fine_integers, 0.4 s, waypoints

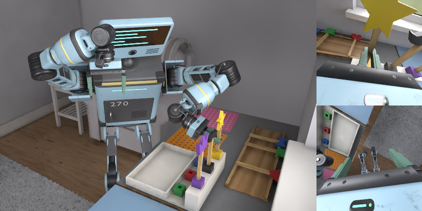R 476 -108 373, 0 0 -100, 0 -100 0, 110. L 565 321 168, 61 72 -33, 76 -65 0, 11. Base. Camera 1472 -105 774, -89 17 -42, 18 98 1
47607,-10757,37274,31405,-3,-5,11000,56539,32070,16813,-20255,-9331,-14309,1096,0,0,0

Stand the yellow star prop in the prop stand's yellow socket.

47619,-10739,37254,31400,-2,-10,11000,56519,32068,15340,-20267,-9327,-14297,0,1,10,1
